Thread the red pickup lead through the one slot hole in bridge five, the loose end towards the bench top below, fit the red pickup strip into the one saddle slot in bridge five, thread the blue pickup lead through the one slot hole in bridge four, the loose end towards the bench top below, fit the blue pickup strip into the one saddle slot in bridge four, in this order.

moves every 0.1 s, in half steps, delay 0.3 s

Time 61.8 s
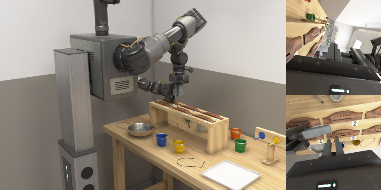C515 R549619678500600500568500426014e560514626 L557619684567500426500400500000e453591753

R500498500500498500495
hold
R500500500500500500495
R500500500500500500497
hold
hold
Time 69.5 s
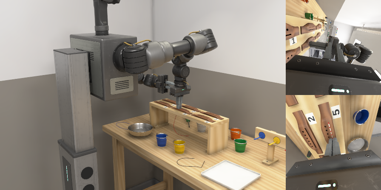C515 R549635672496600505420500440001e572536619 L547609695567500426500400500012e441584761

hold
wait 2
R506456498504496499540 L505480497510500508510
R512414496509494499540 L511464495522500514500
R528394495522488497540 L516462491534502520500
R541412489534482493540 L515484487543504526500
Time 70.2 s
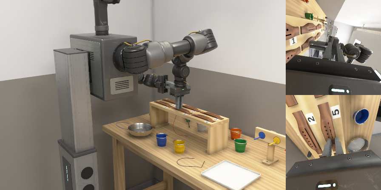C515 R549635672497600505420500441012e572536619 L547609695567500426500400500012e441584761

R560434485549474490531 L518502490549504532500
R575450482557468487500e556506339 L519516492554504535500
R582460481563466482500e552532317 L515526497557506536500
R584464480567466477500e539558309 L510530498557508536500
R584470478569468473500e523586310 L506534501555508537500
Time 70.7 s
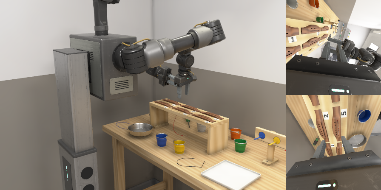C515 R556616670499597525427517433058e579525601 L550604693563531429517405473022e448566764

R586476476571472469500e505602316 L504536502554508538500
R588482475571476465500 L503536505555508540500
R591490473571480462500 L501536504555510540500
R590496471570482461500 L501534504553512541500
R593500469571486458500 L499534506551512542500e610438379
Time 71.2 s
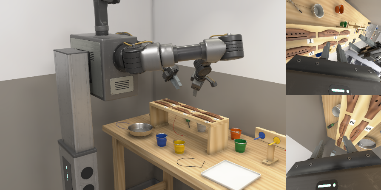C515 R576608666502570571453563438060e587539558 L552611693544575450538434435022e468544757

R590500468571490455500 L501534504551512542500
R585502468567494456500 L499530506548512540500
R554502477547498469500 L501518502532508529500
R522504490 L500508500
hold
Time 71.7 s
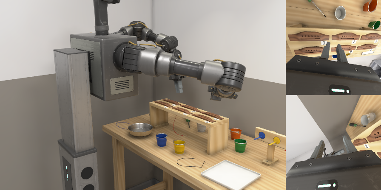C515 R597606659505521598486597480060e581563536 L553619695512598486545482412022e493529733

hold
L496500501
R500500500500500500500
hold
L504500495
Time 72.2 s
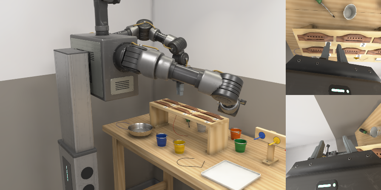C515 R604606656506500600500600500060e579572536 L553622695500600500543500410022e502527720

L500500497
hold
hold
hold
hold
